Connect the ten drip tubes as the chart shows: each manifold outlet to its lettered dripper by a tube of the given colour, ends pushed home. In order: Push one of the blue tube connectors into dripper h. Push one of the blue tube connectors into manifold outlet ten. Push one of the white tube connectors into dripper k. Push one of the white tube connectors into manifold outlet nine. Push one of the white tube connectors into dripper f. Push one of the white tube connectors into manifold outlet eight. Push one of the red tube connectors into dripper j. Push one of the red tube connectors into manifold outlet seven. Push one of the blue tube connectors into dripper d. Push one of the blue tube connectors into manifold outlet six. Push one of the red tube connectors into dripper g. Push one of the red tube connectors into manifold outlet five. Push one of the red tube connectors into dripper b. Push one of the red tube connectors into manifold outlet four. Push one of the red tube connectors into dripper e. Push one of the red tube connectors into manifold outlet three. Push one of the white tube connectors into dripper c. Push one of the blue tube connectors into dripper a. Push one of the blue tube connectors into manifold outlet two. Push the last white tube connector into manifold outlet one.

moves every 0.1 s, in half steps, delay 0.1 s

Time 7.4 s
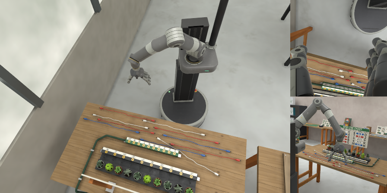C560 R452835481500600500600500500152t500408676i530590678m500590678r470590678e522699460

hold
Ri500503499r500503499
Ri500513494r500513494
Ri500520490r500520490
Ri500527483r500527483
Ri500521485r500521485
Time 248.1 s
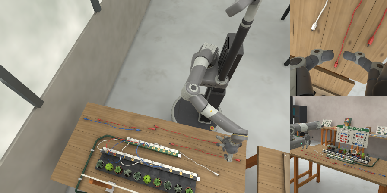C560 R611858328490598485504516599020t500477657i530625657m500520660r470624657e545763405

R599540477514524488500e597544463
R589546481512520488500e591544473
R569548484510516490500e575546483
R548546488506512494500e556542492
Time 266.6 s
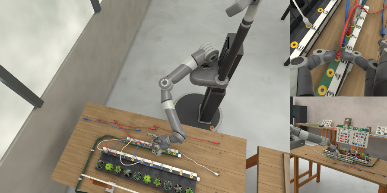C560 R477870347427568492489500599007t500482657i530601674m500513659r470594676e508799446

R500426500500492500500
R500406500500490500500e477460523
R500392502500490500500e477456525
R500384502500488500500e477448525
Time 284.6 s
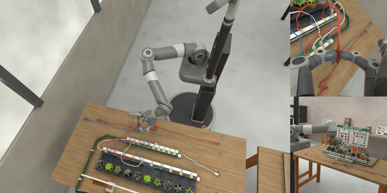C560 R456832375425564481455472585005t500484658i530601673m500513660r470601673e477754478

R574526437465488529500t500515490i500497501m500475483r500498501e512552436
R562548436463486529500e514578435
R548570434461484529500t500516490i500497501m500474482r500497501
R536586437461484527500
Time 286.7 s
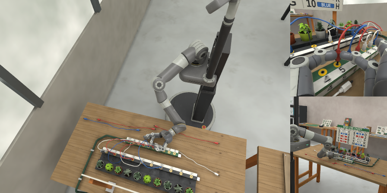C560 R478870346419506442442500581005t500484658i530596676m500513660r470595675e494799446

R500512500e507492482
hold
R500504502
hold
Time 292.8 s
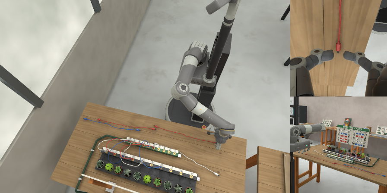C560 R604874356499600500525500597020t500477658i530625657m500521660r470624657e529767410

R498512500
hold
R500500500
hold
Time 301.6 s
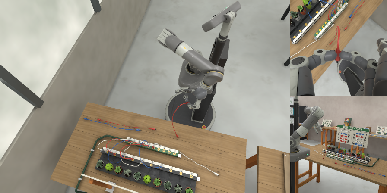C560 R540779393451585481465500594005t500483658i530599675m500512660r470595676e512721483

Re504508500
hold
hold
hold
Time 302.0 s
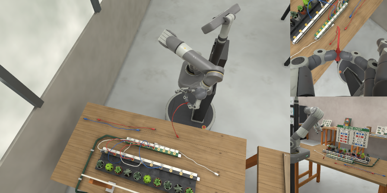C560 R540779393451585481465500594005t500483658i530599675m500512660r470595676e513723483

R500514494500500504500
R500530486498500506500
R499550474496500510500e499510466
R497568464494500514500e500514450
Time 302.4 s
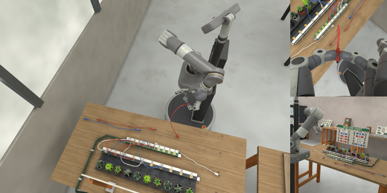C560 R540784391448583481465499594005t500483658i530599675m500512660r470595676e514724479

R496586454493500516500e506516436
R498598448491498518500e509520424
R496602442489496518500e507530416
R494598438487492518500e501544416
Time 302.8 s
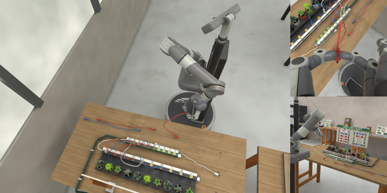C560 R539800382438576478465499594005t500483658i530599675m500512660r470595676e515726467

R492590432485484517500e483558425
R492580428480476513500e466572439
R489566422476470509500e447584458
R487556418474464509500e433596474
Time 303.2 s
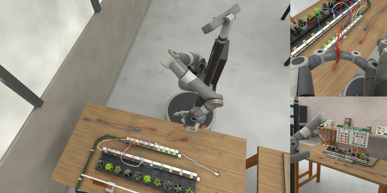C560 R537820366432564464456504590005t500483658i530599675m500512660r470595676e514738450

R485552418472462509500e431600484
R485548422472464509500e436600494
R487548418474468511500e450598490
R487554410476476515500e475592471
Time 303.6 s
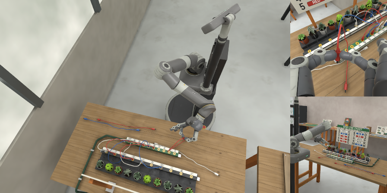C560 R534833345442549435432516572005t500483658i530599675m500512660r470595676e499764443

R487558402481486521500e508584446
R488558398483500527500e539582421
R489554402487512528500e561584410
R491552410491518526500
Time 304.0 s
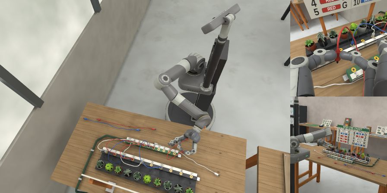C560 R531844323439530427426512567005t500483658i530599675m500512660r470595676e507782427

R491550416493520526500
R491548422493520524500
R494548428495520522500
R494550444495516516500
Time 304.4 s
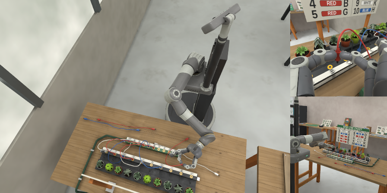C560 R529855305424513437436503577005t500483658i530599675m500512660r470595676e527799412

R495550464496510512500
R495544482
R498536494500500502500
R500528500
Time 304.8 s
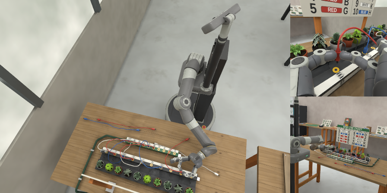C560 R528864298419506442442500581005t500483658i530599675m500512660r470595676e536808408

R500518500
R498510500
hold
R500500502
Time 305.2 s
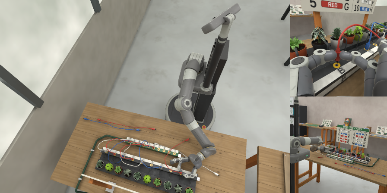C560 R528869298419506442442499581005t500483658i530599675m500512660r470595676e538811408

hold
hold
R500502498
R502504498
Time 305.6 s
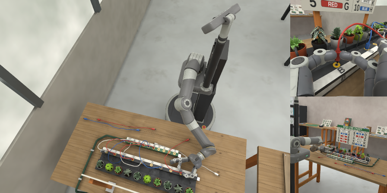C560 R528869298419506442441499581005t500483658i530599675m500512660r470595676e538811408

R502508500
R502510500
R500512500
R500512500
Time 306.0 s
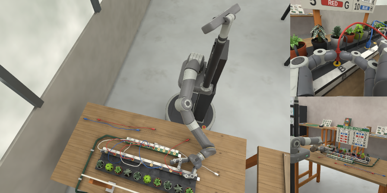C560 R528871298419506442442499581005t500483658i530599675m500512660r470595676e539813407

hold
hold
hold
R500504502
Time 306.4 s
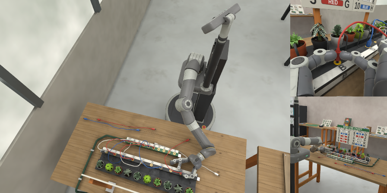C560 R528871298419506442441500581005t500483658i530599675m500512660r470595676e539813407

R500506502
R500510502
R500514502
R500516502
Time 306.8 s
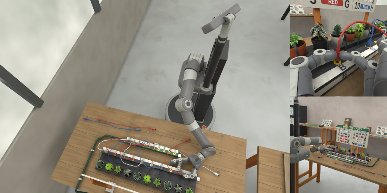C560 R528872298419506442441500581005t500483658i530599675m500512660r470595676e539814407

R500518502
R500522502
R500526502
R500528502
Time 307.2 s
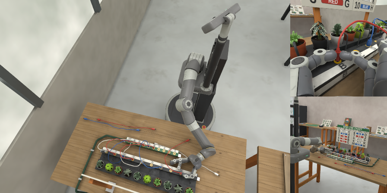C560 R528873298419505442441500581005t500484658i530599675m500512660r470595676e540815407

R498526500
hold
hold
hold
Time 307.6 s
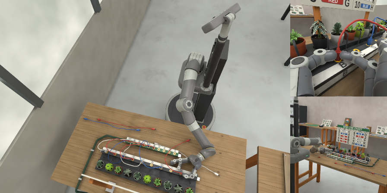C560 R528874298419505441441500581005t500484658i530599675m500512660r470595676e541816407

R498510502t500509495i500499500m500485491
R498500502t500501499i500499500m500498499
R498498502t500499500i500501500m500501500
R498498500t500497500i500501500m500503500
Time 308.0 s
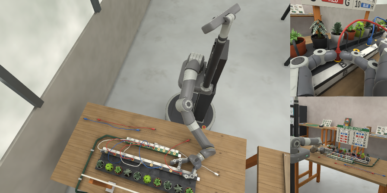C560 R528874298419506441441500581006t500483658i530598675m500512660r470595676e539815407

R498498500t500496500m500504500
Rt500493500i500505497m500508500r500507497
Rt500493500i500513492m500507500r500516491
Rt500497500i500519487r500517490
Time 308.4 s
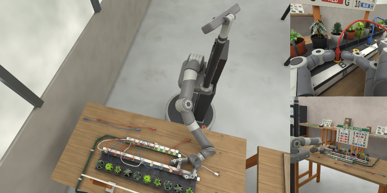C560 R528873298419506442441499581017t500478658i530602673m500518660r470599674e540815408

Ri500517487r500516489
R504498502i500512490r500513490
R508494506i500507494r500510492
R516486511500500496500i500504497
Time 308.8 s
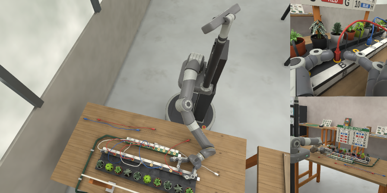C560 R528873298419506442441499581022t500476658i530620661m500521660r470617663e539814407

R523476517504498490500r500504497
R527466523507496482500i500501499
R527456531511494474500r500501499
R527458539515492463500r500503498
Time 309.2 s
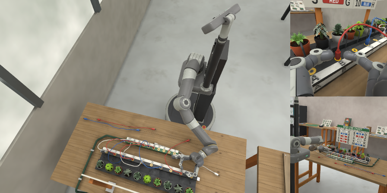C560 R534868302422517440439502579022t500476658i530624657m500521660r470623658e531804410

R522466545518490455500
R516478555522490453500e412446555
R512492566522490451500e412460563
R512500570522490451500t500501500m500499500e418466567
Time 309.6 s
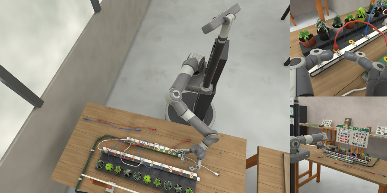C560 R538862312435544439436510576022t500476658i530624657m500521660r470625656e517794417

R513504574524492451500e422480571
R511506574526496451500t500501500e430492568
R511508574528500453500e444498560
R513508574531506457500e460498547
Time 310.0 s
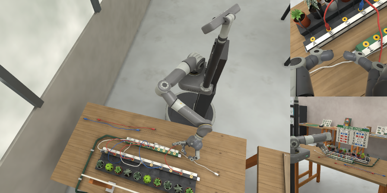C560 R541863328460574446437520575021t500477658i530624657m500521660r470625657e500789432

R515510574533512459500
R515510574535518463500
R513510574539522467500e492484514
R512514570539522471500e496496506
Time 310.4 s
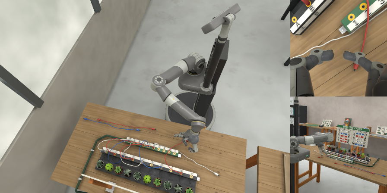C560 R545866345481593468450519584020t500477658i530624657m500521660r470625657e493787441

R512522562535520475500
R510528550529516479500
R507534534522512485500
R503534520514508492500
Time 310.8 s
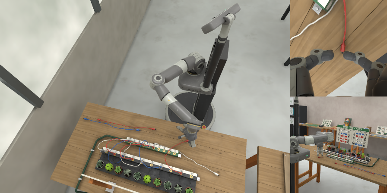C560 R547870359497600493465505594020t500477658i530624657m500521660r470625657e492787443

R502528510e500522496
R502518502
R500508500
hold
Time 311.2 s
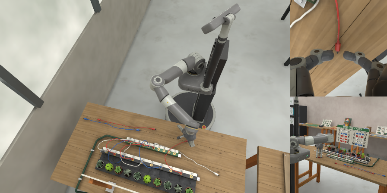C560 R548876362500600499469501595020t500477658i530624657m500521660r470625657e492790442

hold
R500510500
R498520500502500500500
R498530500
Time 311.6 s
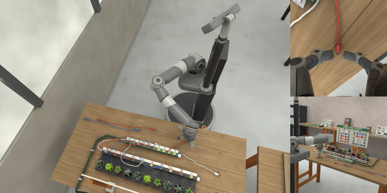C560 R548878362500600500469500595020t500477658i530624657m500521660r470625657e492791442

R498534500
R500532500e498526500
R498524500e500522498
R500516500e498514502
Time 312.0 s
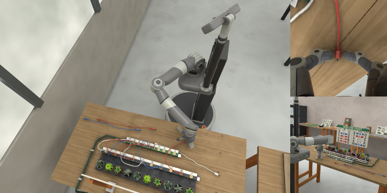C560 R547885362500600501469500595020t500477658i530624657m500521660r470625657e492796441

R500510500
hold
hold
Rt500504500m500496500
R500500500500502500500m500495500
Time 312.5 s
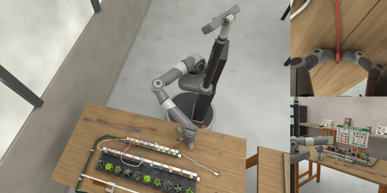C560 R547887362500600500469500595020t500477658i530624657m500520660r470625657e492797441

Rt500504500m500495500
Rt500504500m500495500
Rm500495500
Rt500501500m500499500
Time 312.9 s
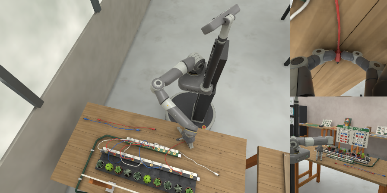C560 R547887362500600500470500595010t500482658i530624657m500515661r470625657e492797441

Rt500501498i500498502m500495497r500498501
Ri500497503r500497503
Rt500503498i500496504m500494497
Ri500495504m500496499r500499500
Ri500495504
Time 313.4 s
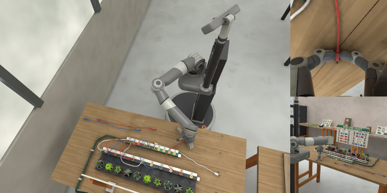C560 R547887362500600500470500595007t500482657i530621660m500512659r470621661e492797441

Rt500503499i500496503m500496498
Rt500504499i500497502m500495498r500502498
Ri500497502m500494497r500503498
Rt500505498i500497502m500493497
hold
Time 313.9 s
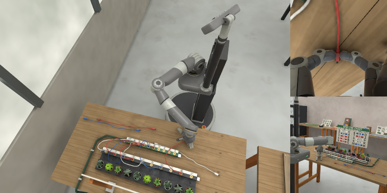C560 R547887362500600501470500595006t500483657i530615664m500512659r470616664e492797441

R500498502498498502500t500506497i500497502m500491496r500501499
R498490500496498504500
R494478498492496510500t500507497i500497502m500489495
R484466497489492516500
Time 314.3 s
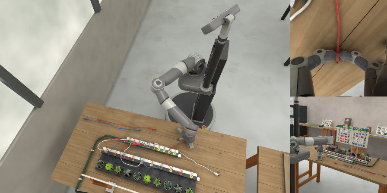C560 R547886362498600499469500595006t500483658i530613666m500512660r470616665e492796441

R464458491483488527500t500508496i500497502m500488494r500502499e498460508
R443454484479486535500t500509495i500497502m500487492e496458512
R423456479477486541500e495460516
R409460475478484545500i500497502m500486492r500499501e493468520
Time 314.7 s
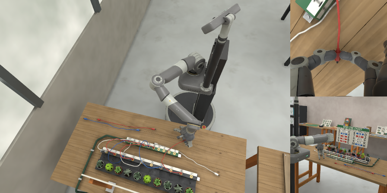C560 R537876358477596484459506591006t500483658i530610668m500512660r470616665e491785444

R409464473476486547500t500510494m500485491r500497502e495470518
R413468475476488547500e496480512
R423474479474492547500t500511494i500497502m500483490e500486504
R429478480472494547500r500497502e506490496
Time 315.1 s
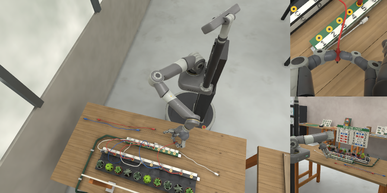C560 R519869353452581466449505586006t500483658i530608669m500512660r470613667e490781447

R437480482472496549500t500512493i500497502m500482489r500496503e510500486
R441482484472498549500e509514480
R441484484472498549500i500497501m500481488r500497502
R443486484474498547500t500513492i500497501m500480487r500499501
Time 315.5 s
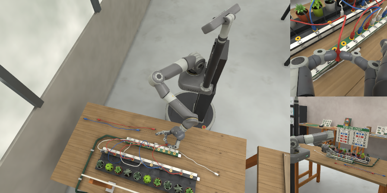C560 R502863348428546449444504582006t500483658i530605671m500512660r470609669e492782444

R447492484475498543500
R453500486477498539500i500498501m500479486
R468512491483500529500t500514491m500478485r500502499
R480524495489500518500i500498502m500477485
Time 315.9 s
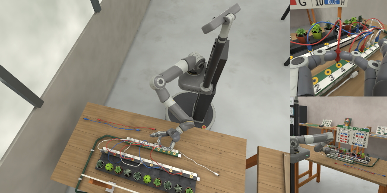C560 R491861344420514442442501581006t500483658i530602672m500512660r470609670e494790440

R488532498494500510500
R494532500t500515490i500497502m500476484r500500499
R500524500
R502518500t500516490i500497501m500475483r500501500
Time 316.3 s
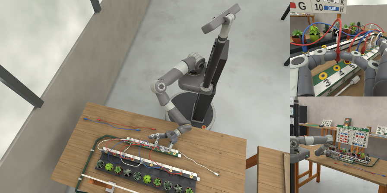C560 R488867343419506442442500581005t500483658i530599674m500512660r470607671e495797438

hold
Rt500517489i500497501m500474482r500503498
Rr500499501
hold
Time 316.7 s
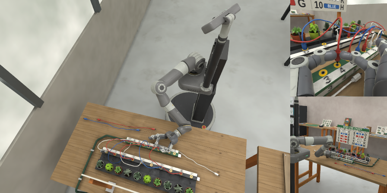C560 R489868343419506442442500581005t500483658i530596675m500512660r470608670e495798437

Rr500499500
R498502500
R498506500
R500508500
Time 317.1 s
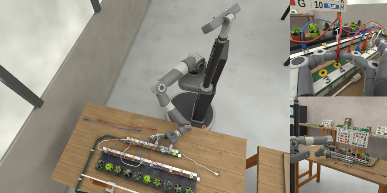C560 R488869343419507442442500581005t500483658i530595676m500512660r470603673e495798437

R500510500
R500512500
R502512500
R500508502
